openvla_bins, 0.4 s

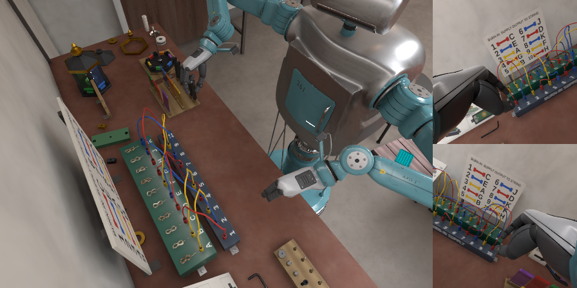R -82 -184 934, -11 85 51, -81 22 -54, 10, tips 15 29 124, 15 64 125, 6 44 74. L 143 128 726, -41 43 81, 82 -23 53, 9, tips 15 -30 124, 16 -64 125, 6 -44 74. Base. Camera 890, -2 -56 -83

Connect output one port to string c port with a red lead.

127 128 129 128 128 128 27 128 128 128 128 128 128 128 128 128 128 128 128 128 128 129 24 128 128 128 128 128 128 128 128 128 128 128 128
